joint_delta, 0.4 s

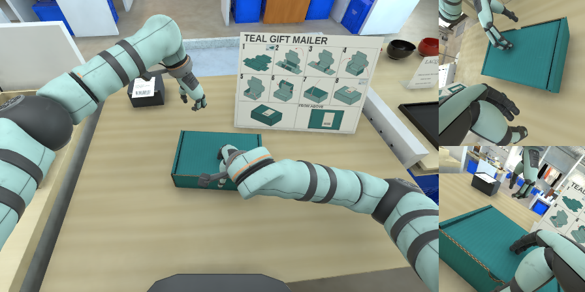R joints 53 31 -58 126 58 -117 128, 417 -4 87, 4 26 -97, 100 -2 3, 70, tips 13 -1 105, 18 79 106, 4 83 104. L joints 82 31 -54 60 116 -100 -50, 614 87 139, 37 23 -90, 41 83 38, 19, tips 13 -23 105, 18 -55 105, 4 -56 105. Torso joints 231. Base. Head 0 45. Camera 145 0 547, 60 0 -80, 0 -100 0

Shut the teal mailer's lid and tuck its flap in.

R512498517504542475511494t500502500i500498500m499492502 L504533486549455457403501t500501500m500500500 B500500500
